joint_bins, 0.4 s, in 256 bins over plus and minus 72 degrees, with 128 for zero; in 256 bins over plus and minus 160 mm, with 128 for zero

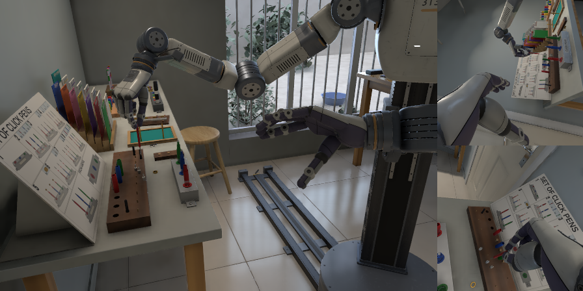R joints 5 52 47 77 53 -85 -31, 410 -716 180, 2 -2 -100, 99 -16 2, 0, tips 15 39 124, 16 57 125, 7 44 69, -10 41 61, -21 40 55. L joints 53 -6 -61 63 108 -32 -110, 563 -299 208, 48 -71 -52, 51 71 -49, 96, tips 15 12 123, 21 -106 124, 4 -106 125, -13 -107 122, -28 -104 102. Torso joints 716. Base. Camera 1085 -207 453, -85 -35 -39, -36 93 -4

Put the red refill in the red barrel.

125 119 123 154 130 121 137 0 128 128 128 128 128 128 128 128 128 128 128 128 128 128 128 128 128 128 128 128 128 128 255 128 128 128 128 128 128 128 128 128 128 128 128 128 128 128 128 128 128 128
